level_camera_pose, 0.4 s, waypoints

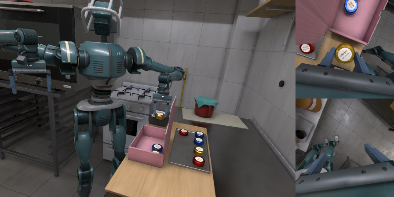R -465 232 698, 0 100 0, -85 0 -52, 110. L 110 387 925, -3 97 -25, -99 0 11, 54. Base. Camera 529, 3 31 95, 100 -10 0
R384558424500600500415500448110 L528597481497597475401500511054 B500500500

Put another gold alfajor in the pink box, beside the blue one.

L522597469504597476401499483053
